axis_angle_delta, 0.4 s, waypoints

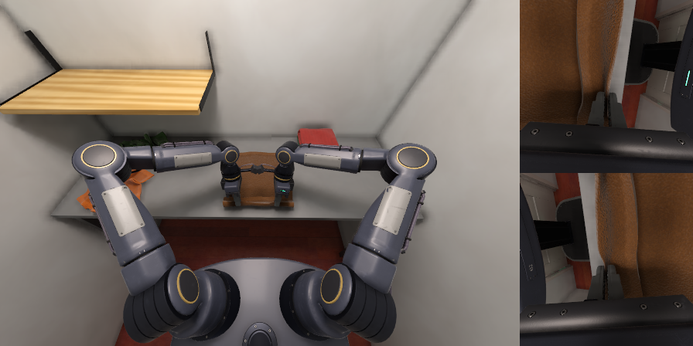R 385 -69 841, -32 11 -94, 95 -1 -32, 4. L 388 88 840, -32 -10 -94, -95 1 32, 6. Base. Head 0 52. Camera 48 0 1468, 61 0 -79, 0 -100 0

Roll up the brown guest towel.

right position: 1.2 0.0 -0.2; rotation: 0.04 1.00 0.00 10.9; gripper: 0.0
left position: 1.3 0.0 -0.1; rotation: -0.07 1.00 0.00 11.2; gripper: 0.7
base: 0.0 0.0 0.0
head: 0.2 -0.1
